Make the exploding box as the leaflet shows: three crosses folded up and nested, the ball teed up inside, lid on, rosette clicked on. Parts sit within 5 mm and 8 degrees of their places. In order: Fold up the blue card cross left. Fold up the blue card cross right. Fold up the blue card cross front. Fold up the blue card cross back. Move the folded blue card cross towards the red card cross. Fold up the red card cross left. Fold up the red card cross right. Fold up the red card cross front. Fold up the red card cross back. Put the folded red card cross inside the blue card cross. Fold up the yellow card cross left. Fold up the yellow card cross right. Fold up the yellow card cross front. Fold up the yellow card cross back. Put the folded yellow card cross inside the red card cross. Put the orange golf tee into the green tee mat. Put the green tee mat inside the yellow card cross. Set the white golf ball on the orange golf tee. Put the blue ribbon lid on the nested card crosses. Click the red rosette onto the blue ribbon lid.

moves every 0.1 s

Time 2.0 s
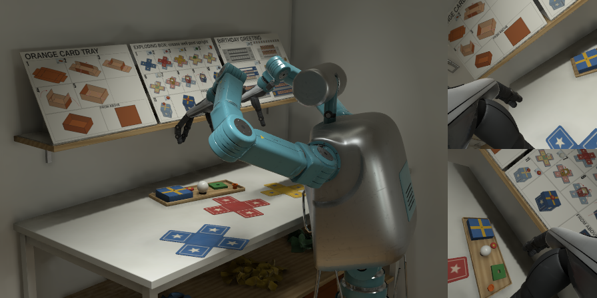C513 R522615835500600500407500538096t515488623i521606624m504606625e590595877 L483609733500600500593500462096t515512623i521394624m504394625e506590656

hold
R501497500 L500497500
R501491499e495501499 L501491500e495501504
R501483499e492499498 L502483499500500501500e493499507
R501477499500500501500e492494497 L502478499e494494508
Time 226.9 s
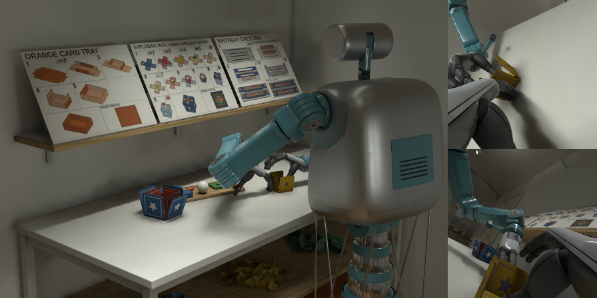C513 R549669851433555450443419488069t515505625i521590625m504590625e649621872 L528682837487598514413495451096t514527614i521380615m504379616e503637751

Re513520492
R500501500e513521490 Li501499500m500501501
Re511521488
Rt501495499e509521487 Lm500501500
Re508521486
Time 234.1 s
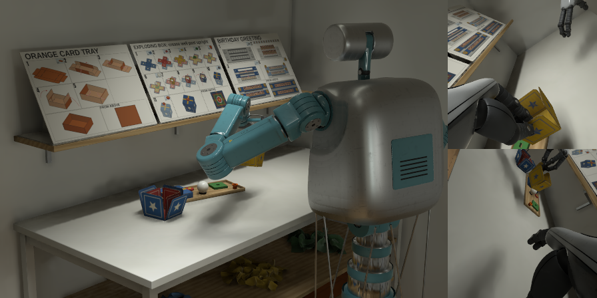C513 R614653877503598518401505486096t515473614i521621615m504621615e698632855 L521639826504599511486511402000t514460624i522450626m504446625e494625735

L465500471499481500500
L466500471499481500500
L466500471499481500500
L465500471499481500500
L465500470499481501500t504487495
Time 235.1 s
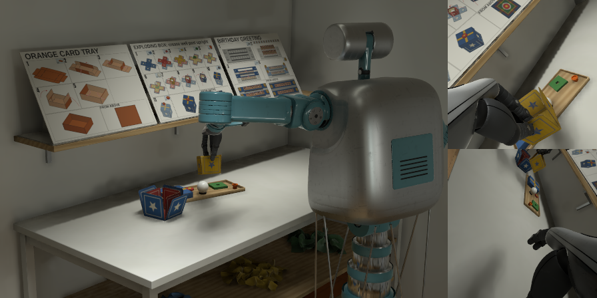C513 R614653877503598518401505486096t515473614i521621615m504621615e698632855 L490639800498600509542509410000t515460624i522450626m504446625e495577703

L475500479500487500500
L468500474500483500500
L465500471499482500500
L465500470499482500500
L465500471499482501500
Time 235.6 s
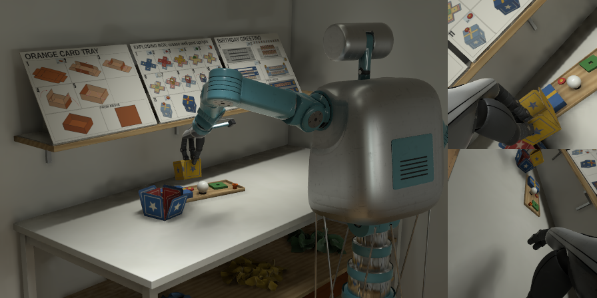C513 R614653877503598518401505486096t515473614i521621615m504621615e698632855 L473639787496600507567508426000t515460624i522450626m504446625e501564699

L466500472499483501500
L470502475499485500500
L476505480499486500500
L484509487499489500500
L492510493500492501500
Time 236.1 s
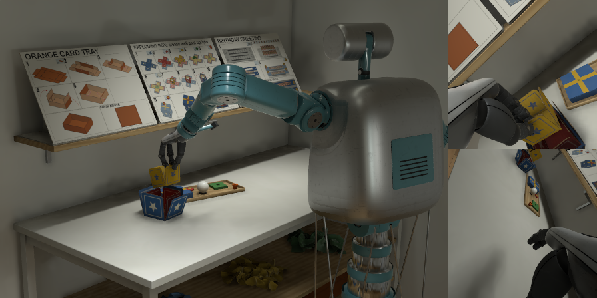C513 R614653877503598518401505486096t515473614i521621615m504621615e698632855 L459640776494600505583508445000t515460624i522450626m504446625e503563697

L497506497
hold
L500500500t505487496i498511496
hold
L500501500500499500500
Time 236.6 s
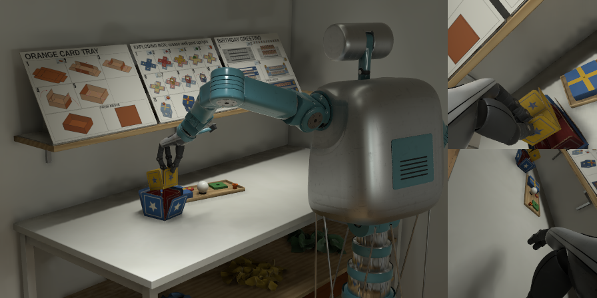C513 R614653877503598518401505486096t515473614i521621615m504621615e698632855 L458642774493600505586509450000t515460624i522450626m504446624e502564697

L500504500502494503500
L501509500504491506500
L501517500503494505500
L500524501501498501500
L498527502498500497500
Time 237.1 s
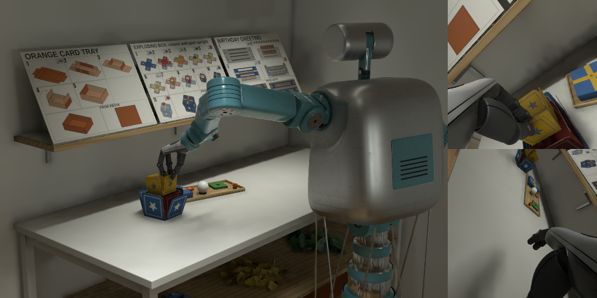C513 R614653877503598518401505486096t515473614i521621615m504621615e698632855 L458649775487599508590515458000t515461624i522450625m504446624e500572697

L496526503496500495500
L493523504495500493500
L494521504495500493500
L497518502497500496500
L500515500
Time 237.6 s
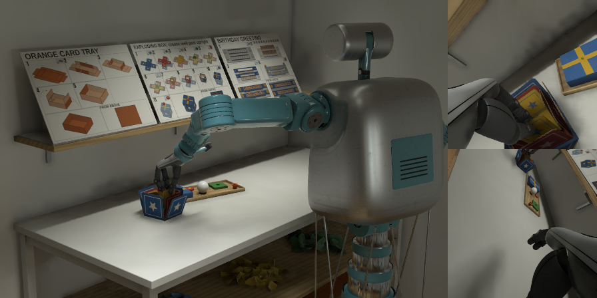C513 R614653877503598518401505486096t515473614i521621615m504621615e698632855 L455662776497600500590503458000t515461624i522450625m504446624e496583700

L502512499
L502511498
L501510499
L501508500t505486495i498510496m501503500
L500504500
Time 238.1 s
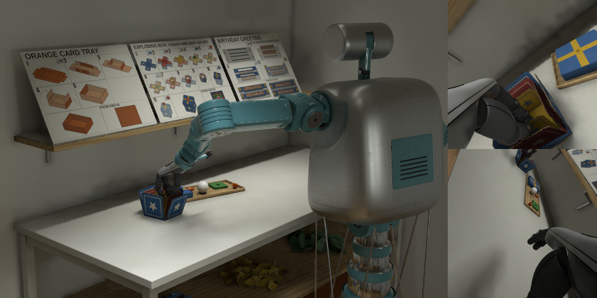C513 R614653877503598518401505486096t515473614i521621615m504621615e698632855 L456667775497600500590503457000t515461624i521450625m504446625e495586701

hold
L500501500500500499500
hold
hold
Lt503490497i500507498m500502499
Lt501497499i500502499m500501499
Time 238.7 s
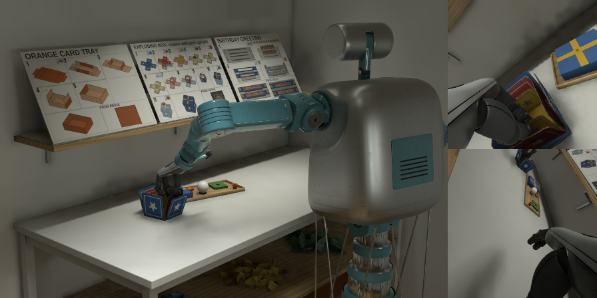C513 R614653877503598518401505486096t515473614i521621615m504621615e698632855 L456667775498600500590502457000t515461624i521450626m505446625e495587701

Lt500501500i500499500m500499500
Lt500501500m500498500
Lt501501500i500496501m500497501
Lt501501500i500495501m500497500
Lt501505499i500488501m500494500
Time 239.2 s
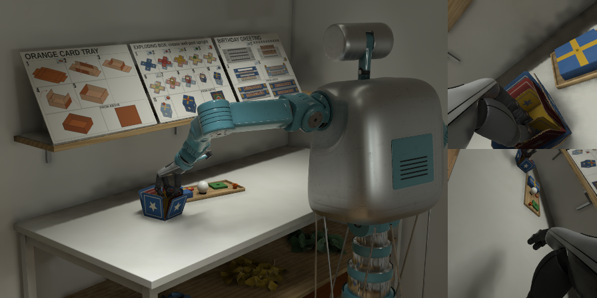C513 R614653877503598518401505486096t515473614i521621615m504621615e698632855 L456668775498600500590502457002t514464625i520450625m505444626e495587701

Lt501506499i500483500
L500500500t500505499i500488499
Lt500501500i500496499
L500497500t500499500m499500500
L500487500i501502500
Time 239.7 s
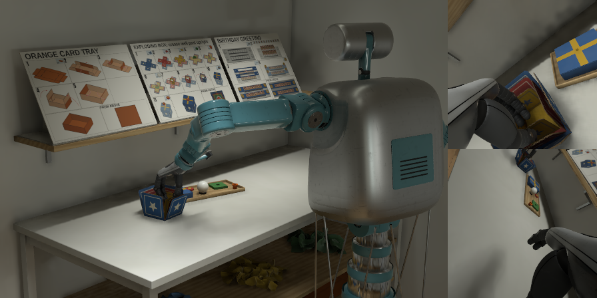C513 R614653877503598518401505486096t515473614i521621615m504621615e698632855 L456667775498600500590502457016t515469624i520437625m505439625e495586701

L499477500500498500500
L498477502500493500500
L496483505500487499500
L495490506500483499500
L495495506500482499500
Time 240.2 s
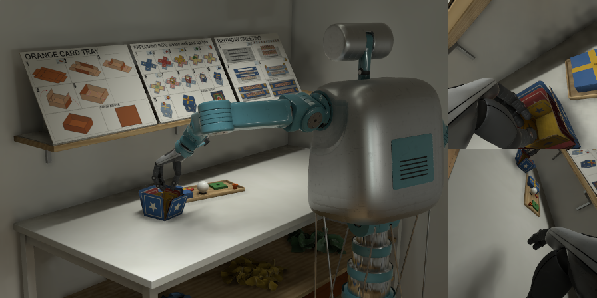C513 R614653877503598518401505486096t515473614i521621615m504621615e698632855 L455658777499600500596501474015t515468624i521438625m504439625e495587702

L495498506500482499500
L495499506500481499500
L495499506500481499500
L496500506500483499500
L498500503499490500500
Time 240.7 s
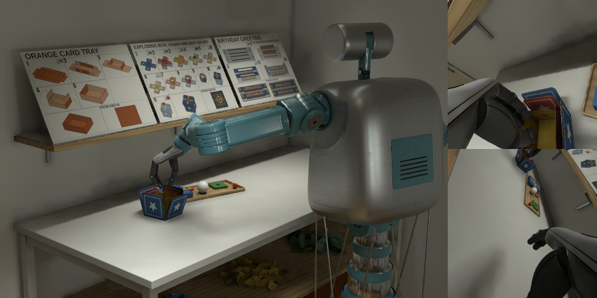C513 R614653877503598518401505486096t515473614i521621615m504621615e698632855 L452657780501600500600499508015t515468624i521438625m504439625e492603710

hold
hold
hold
L499510501501501501500t500504500i500496500m500495500
L499520502t500505500i500495500m500494500
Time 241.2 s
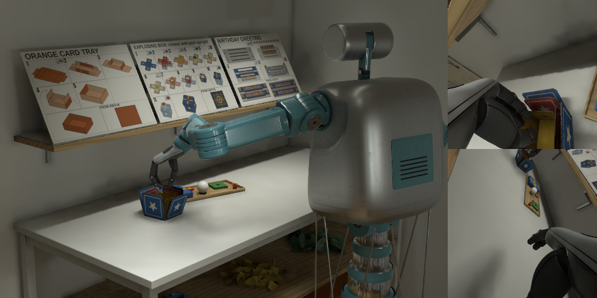C513 R614653877503598518401505486096t515473614i521621615m504621615e698632855 L452658781500600500600500510016t515469624i521438625m504438625e492604711

L500529501
L500533501
L500533500
L500528500
L501521500
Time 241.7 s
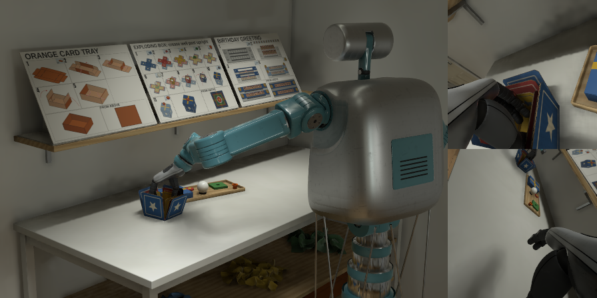C513 R614653877503598518401505486096t515473614i521621615m504621615e698632855 L452674781500600500600500509025t515473624i522433625m504433625e493612713

L501515500
L500508499
hold
L500500500
hold
Lt500503500i500497500m500497500
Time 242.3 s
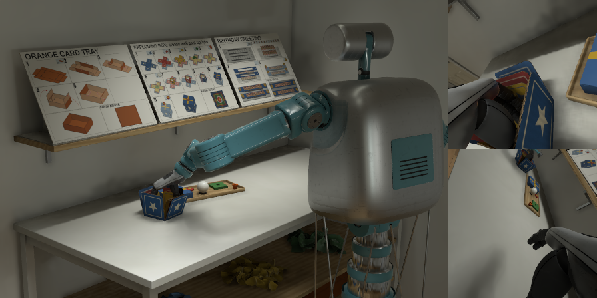C513 R614653877503598518401505486096t515473614i521621615m504621615e698632855 L452679781500600500600500510025t515473624i522433625m504433625e494614713

Lt500509500i500491500m500491500
Lt500510500i500490500m500491500
hold
hold
hold
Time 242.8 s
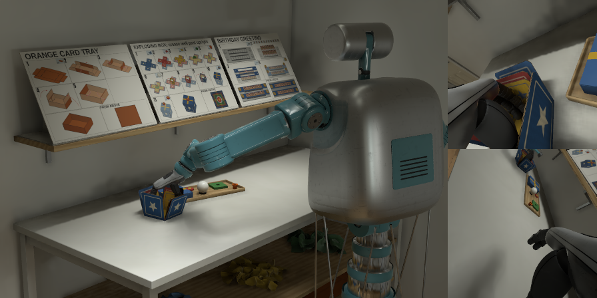C513 R614653877503598518401505486096t515473614i521621615m504621615e698632855 L452679781500600500600500509044t515483624i522423625m504424626e494614713

hold
hold
L500499500
L500493500
L500484500
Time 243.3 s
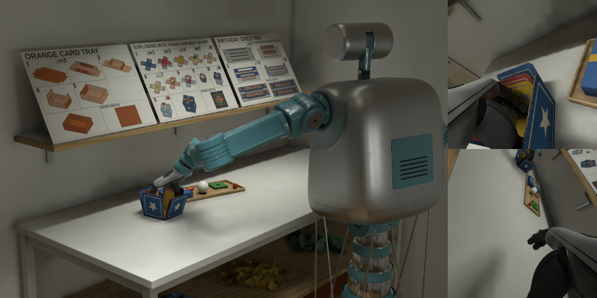C513 R614653877503598518401505486096t515473614i521621615m504621615e698632855 L452677781500600501600500509045t515483624i522423625m504424626e494613713

L500475499
L500470500
L500468500
L500469500
L500473500
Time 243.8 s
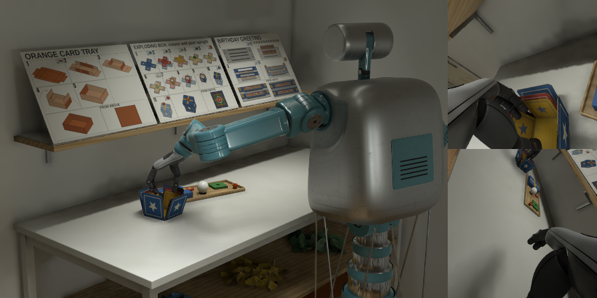C513 R614653877503598518401505486096t515473614i521621615m504621615e698632855 L452660781500600501600500510045t515483624i522423625m504424626e492606711

L500479500
L500488500
hold
hold
hold
L500500500
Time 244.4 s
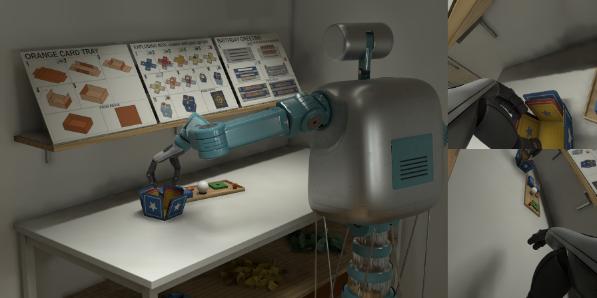C513 R614653877503598518401505486096t515473614i521621615m504621615e698632855 L452656781500600500600500509045t515483624i522423625m504424626e492604711

R500499500e499503502 L500499500e499499500
Re499505504 Le498501499
Re498508507 Le498504499
Re497510509 Le497505499
Re497511510 Le497506499
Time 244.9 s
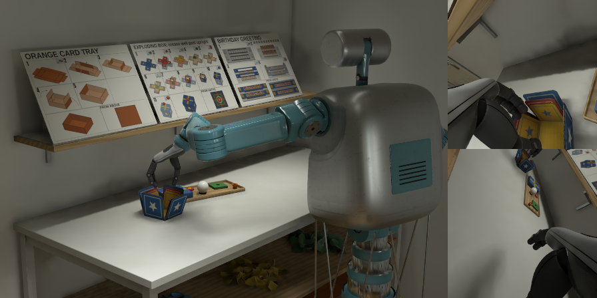C513 R614653877503598518401505486096t515473614i521621615m504621615e697635858 L452656781500600500600500509045t515483624i522423625m504424626e491605710

Re496511510 Le498507499
Re496511509 Le498506500
R500500500e497509508 Le498505500
R500501500e498506506 L499501500e499504500
Re499504503
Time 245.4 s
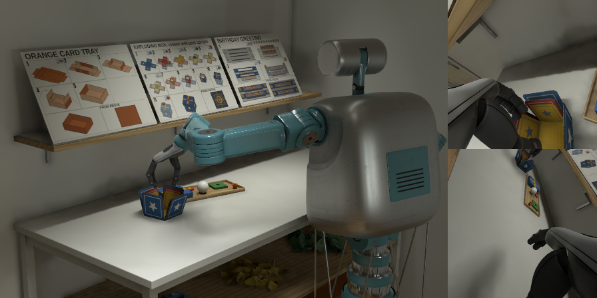C513 R614653877503598518401505486096t515473614i521621615m504621615e696640862 L452656781500600500600500510045t515483624i522423625m504424626e490608710

L500500500
hold
hold
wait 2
Lt500504501i500494501m501497500
Lt500514502i501485502m501489501
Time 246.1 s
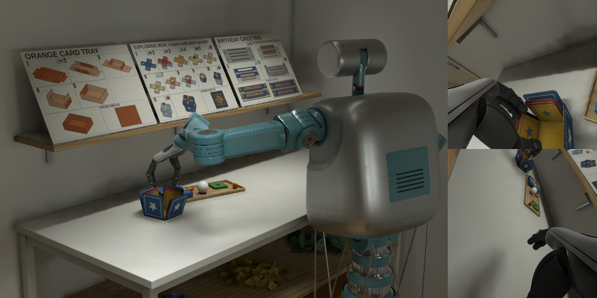C513 R614653877503598518401505486096t515473614i521621615m504621615e695640862 L452656781500600500600500509050t515486625i522419626m504422626e490609710

Lt500523500i502477500m502479501
Lt500523498i502479498m502475500
Lt500516497i501487497m502481498
hold
Lm500497499
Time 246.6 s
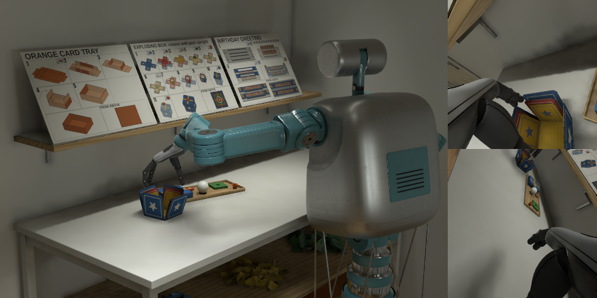C513 R614653877503598518401505486096t515473614i521621615m504621615e695640862 L452656781500600500600500509096t515512623i523398625m507394625e490609710

hold
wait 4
R493500495 L508500510500503500500t500489502i501503500m500506500
R486500490 L518500521500505500500t500484502i501508500m500511501
R479500486 L526501531500507500500t500484501i500508499m500513500
R476500483 L531501538500508501500t500488500i500505498m500512500
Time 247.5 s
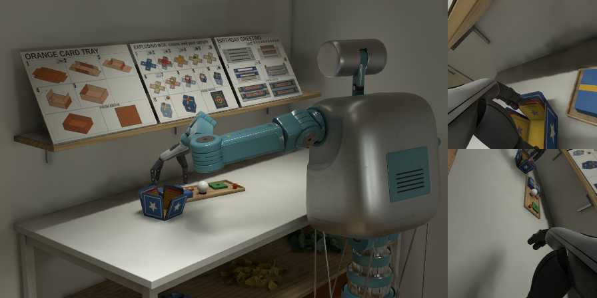C513 R608653873503598518401506486096t515473614i521621615m504621615e690642864 L459656789500600501600500503078t515498625i524407626m506404626e489616716

R476500484 L534500542500509501500t500490500i500507499m500512500
R480500487e470514501 L535500543500510500500t500487500i500511500m500512500
R485500489e471518496 L535500543500510500500t500487500i500513500m500512500
R489500492e477516494 L535500543500510500500t500490500i500512500m500512500e501516545
R494500496e487509496 L535500542500510501500t500491500i500512500m500512500e499505543
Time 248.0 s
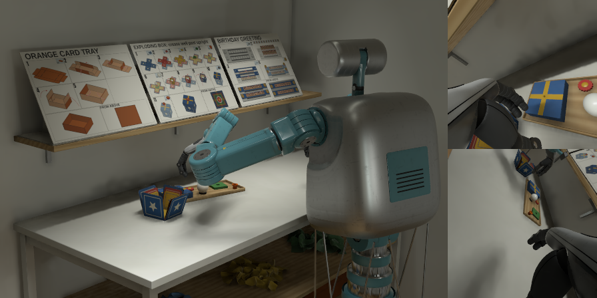C513 R598653866503598518401505486096t515473614i521621615m504621615e675649865 L478656811499600501599501485043t515481625i524422625m506423625e488631739

L536500542500510501500t500499500i500502500m500502500e498494542
L536500543500510500500t501485497i499508499m500507498e499488542
L535500543500510500500t500498500i500504500m500503500e501485542
L535500542501510500500t501492498i500505499m500505499e503483541
L535500542501510500500t502481494i499511498m500511497e505482541
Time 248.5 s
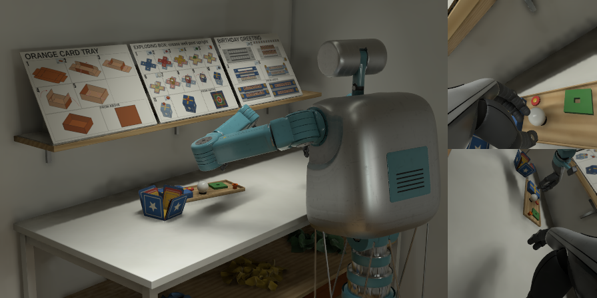C513 R598653866503598518401505486096t515473614i521621615m504621615e673650865 L496656832497600500595503468025t515471624i523431625m506431625e489625762

L534503541500510500500t500499500i500501500m500501500e511489540
L531508538500510500500t499509502m500497501e515499535
L522519526501510500500m500494502
L511529513501508500500
L503530504500506500500
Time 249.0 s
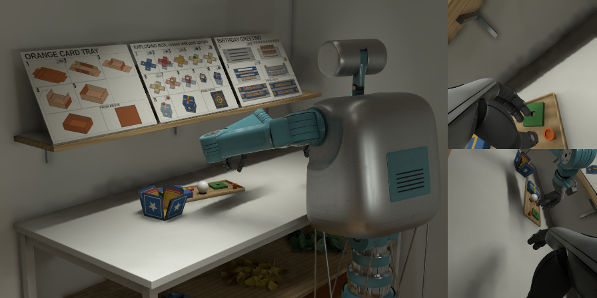C513 R598653866503598518401505486096t515473614i521621615m504621615e673650865 L511664850497600501587503451026t515474624i523432625m506432625e495625776

L501523501500505500500
L500512500
L500505499
hold
hold
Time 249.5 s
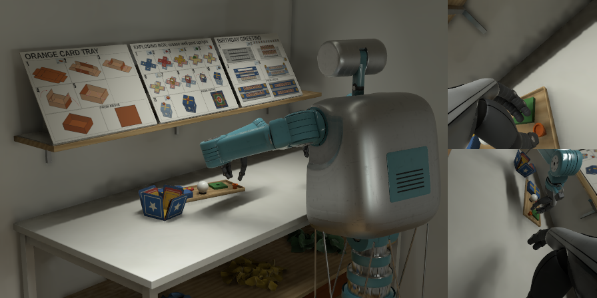C513 R598653866503598518401505486096t515473614i521621615m504621615e673650865 L511670851497600501585503447027t515475624i523432625m506432625e495628775

L501508501501500500500
L501516501
L501518501
L501514500
hold
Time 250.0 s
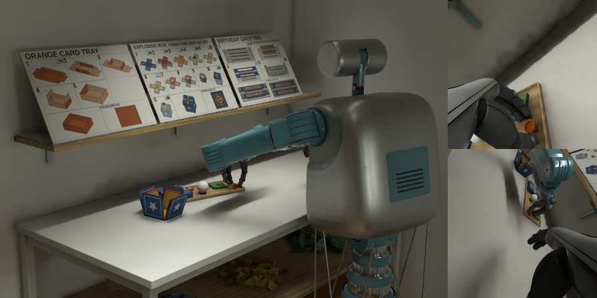C513 R598653866503598518401505486096t515473614i521621615m504621615e674650865 L512677851497600502585504447027t515475624i523432625m506432625e496631774

L500502500
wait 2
Lt500497500i500501500m500502500
Lt500495500i500507500m500504500
Li500509500m500504500
Lt500496500i500504500m500504500
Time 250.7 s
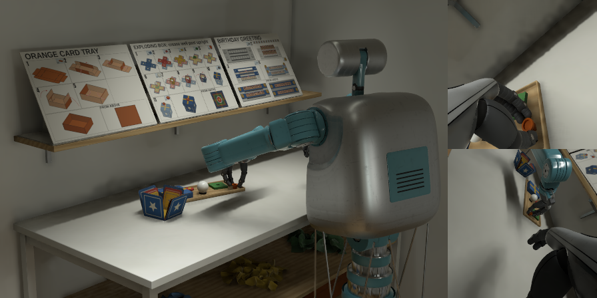C513 R598653866503598518401505486096t515473614i521621615m504621615e674650865 L512677851497600502585504447019t515471624i524438625m506435625e496631774

Lt500496500i500503500m500504500
Lt500501500i500499500m500504500
Lt501498500i500501500m500500499
Lt501493498i499504499m500501499
Lt501490497m500502499
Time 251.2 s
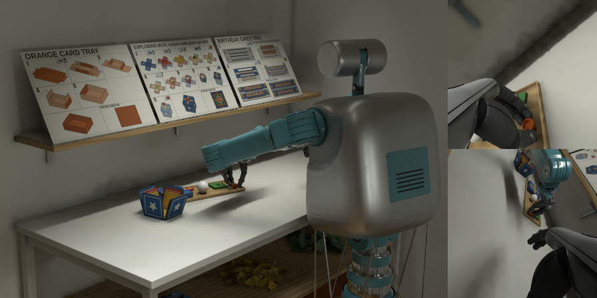C513 R598653866503598518401505486096t515473614i521621615m504621615e673650865 L512677851497600502585504447016t515470624i524439625m506438625e496631774

Lt501493498
L500499500t501493498i500505499m500503499
L499493500t501491498i499506498m500504498
L496486501e496490501
L485484505t501490497i499507498m500505498
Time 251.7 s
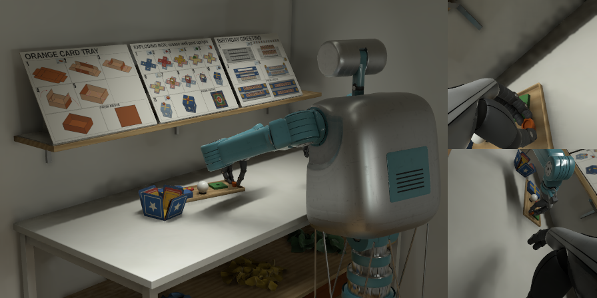C513 R598653866503598518401505486096t515473614i521621615m504621615e673650865 L511674851497600502585504447014t515468624i524439625m506438624e495629774

L475486508t501489497i499506498
L471490509500499499500
L472494508
L478497507t501488497i499507498
L483497505
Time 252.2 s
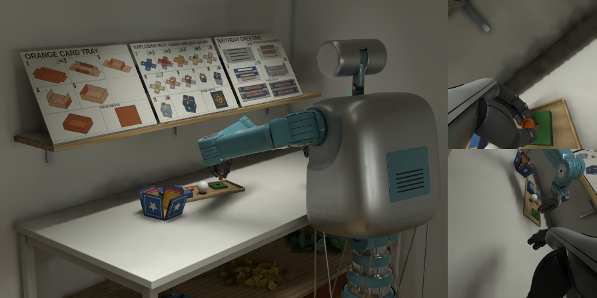C513 R598653866503598518401505486096t515473614i521621615m504621615e674650865 L498669856498600502585503448014t515468624i524439625m507439624e493625773

L490498503t501488496
Lt501487496
Lm499505499
hold
L501501500501501501500
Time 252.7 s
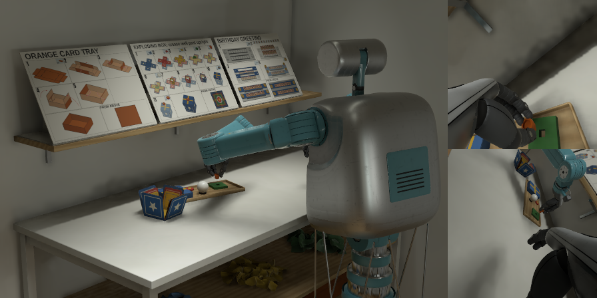C513 R598653866503598518401505486096t515473614i521621615m504621615e674650865 L495669856497600502585503448014t515468624i524439625m506438625e493625773

L502503499502506506500i498508497m500506497
L503504499502510510500t502487496
L504505499502512512500
L505506499503512513500t502486496
L505507498503512513500e497501491
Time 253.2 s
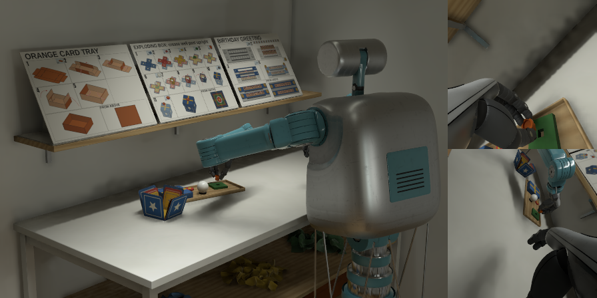C513 R598653866503598518401505486096t515473614i521621615m504621615e674650865 L496671856481598508573520435013t515468624i524440625m506439624e492627769

L504507498503512512500
L504507499503510510500
L503509499502508507500
L501507499501505504500
L500505499
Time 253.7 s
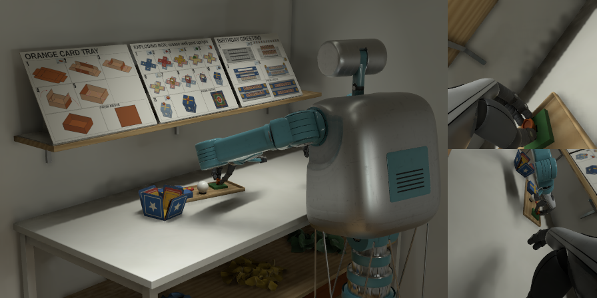C513 R598653866503598518401505486096t515473614i521621615m504621615e674650865 L497675856467593517557534425014t515468624i524440625m506439624e491628765

L501502499
L502501497
L502500495
L502500495
L503500498
